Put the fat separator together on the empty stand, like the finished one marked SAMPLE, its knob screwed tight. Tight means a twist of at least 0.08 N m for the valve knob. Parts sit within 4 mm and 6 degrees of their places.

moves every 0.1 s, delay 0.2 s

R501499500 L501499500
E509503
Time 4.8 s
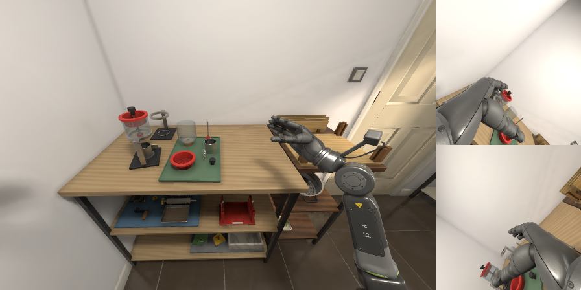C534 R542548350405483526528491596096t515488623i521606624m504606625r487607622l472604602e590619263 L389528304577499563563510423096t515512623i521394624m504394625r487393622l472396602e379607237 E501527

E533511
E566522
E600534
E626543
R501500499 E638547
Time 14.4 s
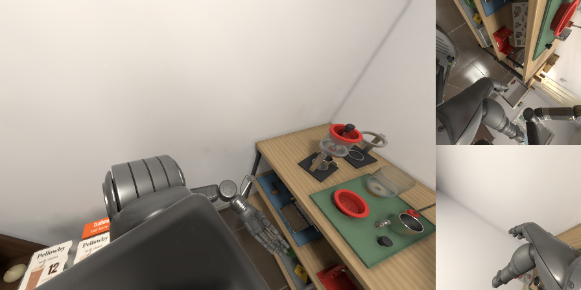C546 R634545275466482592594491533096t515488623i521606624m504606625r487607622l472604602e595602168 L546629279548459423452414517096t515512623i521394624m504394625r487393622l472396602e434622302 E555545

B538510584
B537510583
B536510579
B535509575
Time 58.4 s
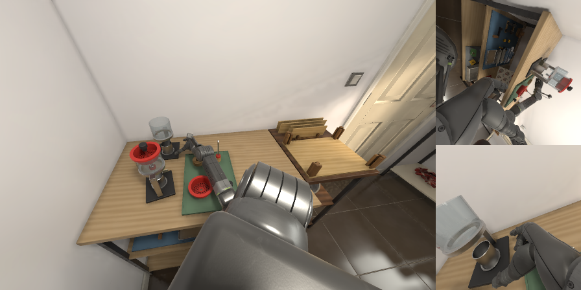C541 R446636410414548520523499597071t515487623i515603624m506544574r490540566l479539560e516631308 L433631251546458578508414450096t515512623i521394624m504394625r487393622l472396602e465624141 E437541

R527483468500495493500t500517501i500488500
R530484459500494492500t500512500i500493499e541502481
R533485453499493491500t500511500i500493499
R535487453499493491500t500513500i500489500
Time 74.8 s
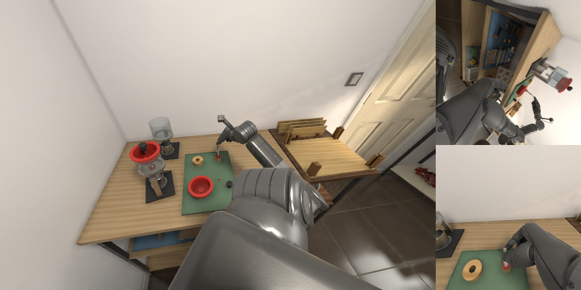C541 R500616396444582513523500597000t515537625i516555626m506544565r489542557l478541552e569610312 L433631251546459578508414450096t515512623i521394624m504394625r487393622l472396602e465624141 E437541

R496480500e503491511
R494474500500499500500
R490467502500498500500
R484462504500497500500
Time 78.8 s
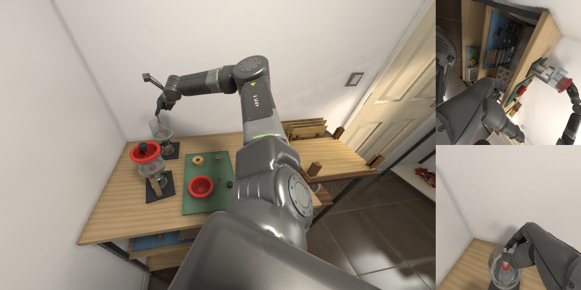C541 R424585416443582493489500599000t515537625i516555626m506544565r489542557l478541552e523530360 L433631251546459578508414450096t515512623i521394624m504394625r487393622l472396602e465624141 E437541

hold
R500498499
hold
hold
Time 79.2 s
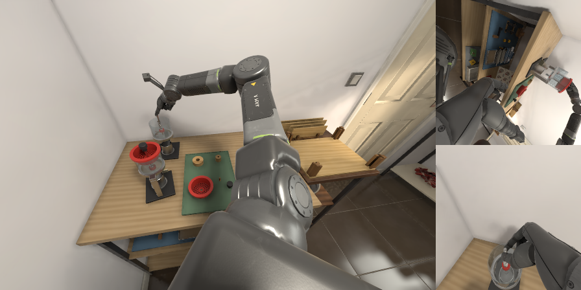C541 R424585416443582493489500599000t515537625i516555626m506544565r489542557l478541552e523530360 L433631251546459578508414450096t515512623i521394624m504394625r487393622l472396602e465624141 E437541

hold
hold
hold
R499501499
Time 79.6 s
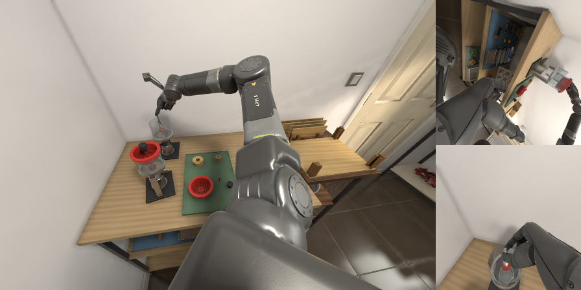C541 R424585416443582493489500599000t515537625i516555626m506544565r489542557l478541552e524530360 L433631251546459578508414450096t515512623i521394624m504394625r487393622l472396602e465624141 E437541

R499503498
R499505498
R499505498
R500505499
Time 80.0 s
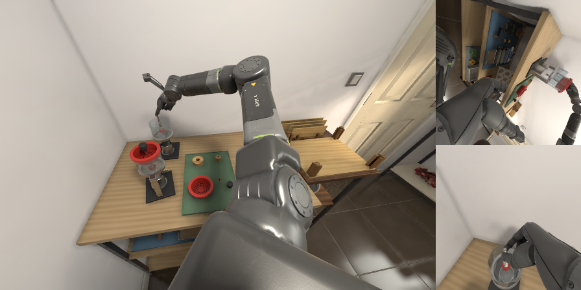C541 R424586416443582493489500599000t515537625i516555626m506544565r489542557l478541552e523530360 L433631251546459578508414450096t515512623i521394624m504394625r487393622l472396602e465624141 E437541

R500504499
R500503499
hold
R499501499
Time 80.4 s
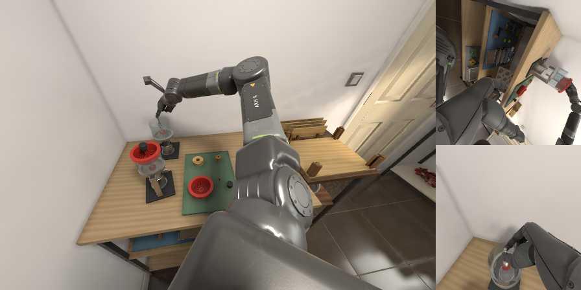C541 R424588416443582493489500599000t515537625i516555626m506544565r489542557l478541552e523531360 L433631251546459578508414450096t515512623i521394624m504394625r487393622l472396602e465624141 E437541

hold
R499500499
R500500499
R500501499
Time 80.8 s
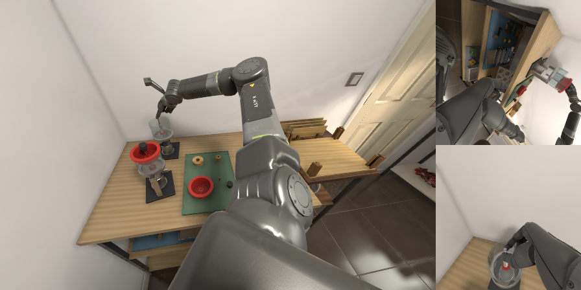C541 R424589416443582493489500599000t515537625i516555626m506544565r489542557l478541552e523531361 L433631251546459578508414450096t515512623i521394624m504394625r487393622l472396602e465624141 E437541

hold
R499502499
R499503499
R499505499
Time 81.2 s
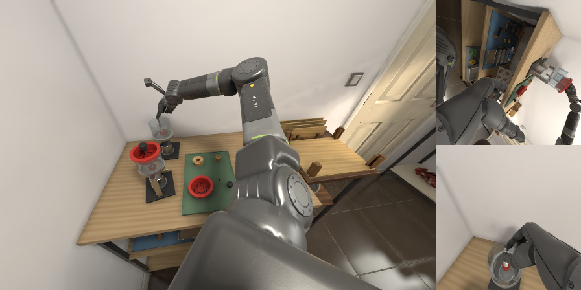C541 R424590416443582493489500599000t515537625i516555626m506544565r489542557l478541552e523531361 L433631251546459578508414450096t515512623i521394624m504394625r487393622l472396602e465624141 E437541

R499504499
R500504499
R500504499
R500505499
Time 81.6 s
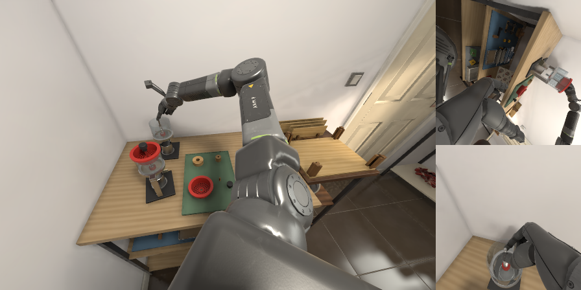C541 R424592416443582493489500599000t515537625i516555626m506544565r489542557l478541552e522532361 L433631251546459578508414450096t515512623i521394624m504394625r487393622l472396602e465624141 E437541

R499504499
R499502499
hold
hold
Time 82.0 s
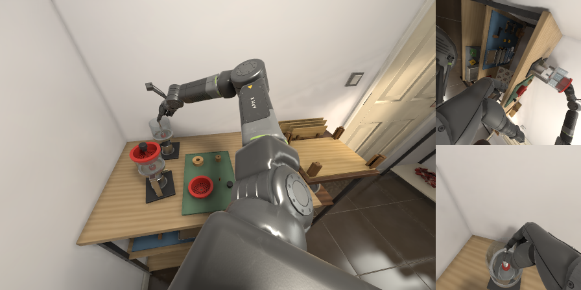C541 R424594416443582493489500599000t515537625i516555626m506544565r489542557l478541552e522532361 L433631251546459578508414450096t515512623i521394624m504394625r487393622l472396602e465624141 E437541

Rt502507498i501494498
Rt501503499i501498499
Rt500499500i500501500
Ri500501500
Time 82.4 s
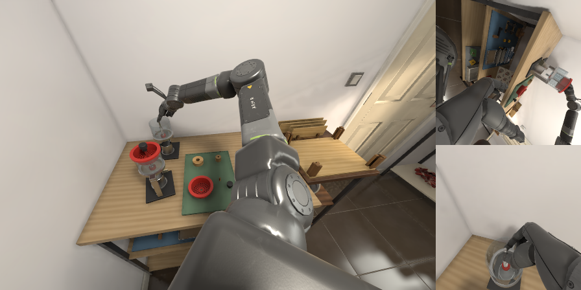C541 R424594416443582493489500599000t515537625i516555626m506544565r489542557l478541552e522533361 L433631251546459578508414450096t515512623i521394624m504394625r487393622l472396602e465624141 E437541

Rt500498500i500501500
Rt500498500i500502500
Rt500495500i499506500m500500501r500500501l500500501
Rt500493500i499509500m500499505r500499504l500500503
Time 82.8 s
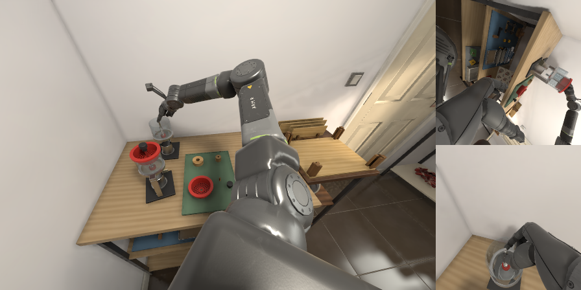C541 R424594416443582493489500599001t515535625i516557626m506544565r489542557l478541552e522532361 L433631251546459578508414450096t515512623i521394624m504394625r487393622l472396602e465624141 E437541

Rt500495499i499507499
Rm500501504l501498505
Rm500501503r500500502
Rm500500502r500500502
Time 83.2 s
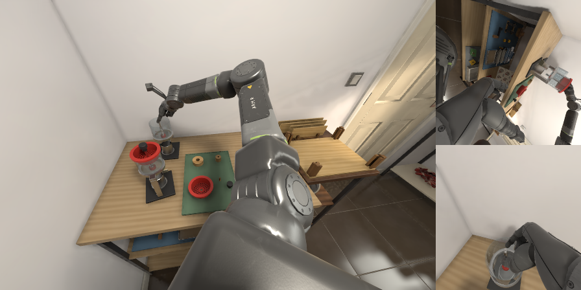C541 R424594416443582493489500599010t515529624i515564626m506543569r490541561l478541555e522532361 L433631251546459578508414450096t515512623i521394624m504394625r487393622l472396602e465624141 E437541

R500499499m500500502r500500502l500499502
R504493499m500500502r500500502l500500502
R509486500r500500502
R513480501r500500502
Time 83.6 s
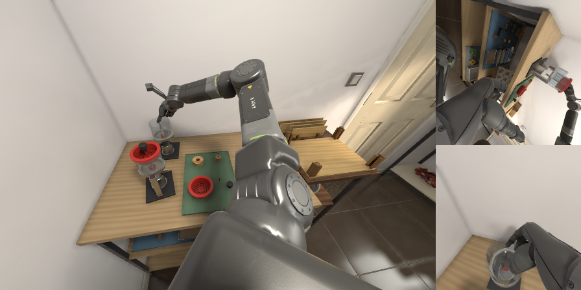C541 R424594416443582493489500599011t515529624i515565625m506544572r490541563l479539558e522533361 L433631251546459578508414450096t515512623i521394624m504394625r487393622l472396602e465624141 E437541

R515478501m500499501
R513481500r500499501
R508486500
R503493499
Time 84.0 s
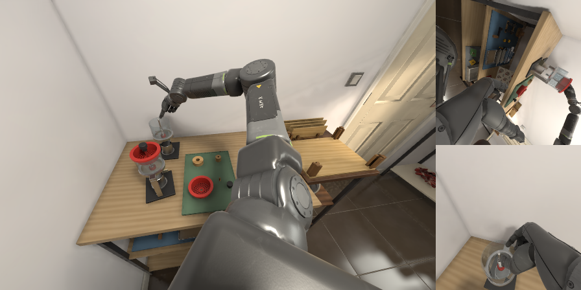C541 R429587416443582494489500599011t515529624i515566625m507544574r490541565l478539560e528532360 L433631251546459578508414450096t515512623i521394624m504394625r487393622l472396602e465624141 E437541

hold
hold
hold
hold
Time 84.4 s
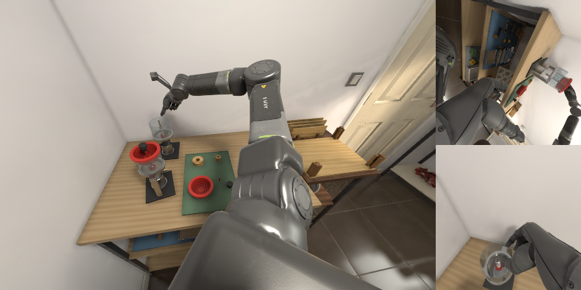C541 R431584416443582493489500599011t515529624i515566625m507543574r490540566l478539560e531532360 L433631251546459578508414450096t515512623i521394624m504394625r487393622l472396602e465624141 E437541

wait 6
Rt500499501i500501501m500500501
Rt500488503i499516501m499502507r500500503
Rt499467500i499533497m498521531r499506523l501499511
Rt500449490i502551487m496558540r496538547l498513536
Rt499448482i504546484m498581526r496576540l493553543
